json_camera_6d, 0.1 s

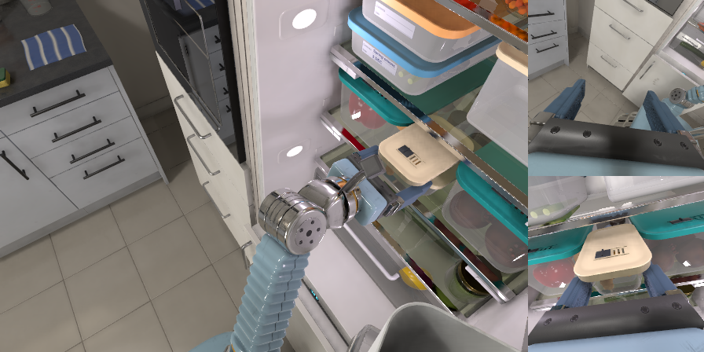R 225 -11 566, 84 -32 44, 52 71 -48, 76. L -652 348 693, 51 -40 77, 86 28 -42, 94. Camera 938, -3 -55 -83
{"right": {"position": [0.225, -0.011, 0.566], "rotation": [0.155, -0.632, -0.759, 0.519, 0.706, -0.482], "gripper": 0.076}, "left": {"position": [-0.652, 0.348, 0.693], "rotation": [0.048, -0.874, -0.483, 0.860, 0.283, -0.425], "gripper": 0.094}}

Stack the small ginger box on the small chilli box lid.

{"right": {"position": [0.257, -0.028, 0.576], "rotation": [0.151, -0.630, -0.762, 0.517, 0.707, -0.482], "gripper": 0.071}, "left": {"position": [-0.652, 0.348, 0.693], "rotation": [0.049, -0.874, -0.483, 0.860, 0.283, -0.424], "gripper": 0.094}}
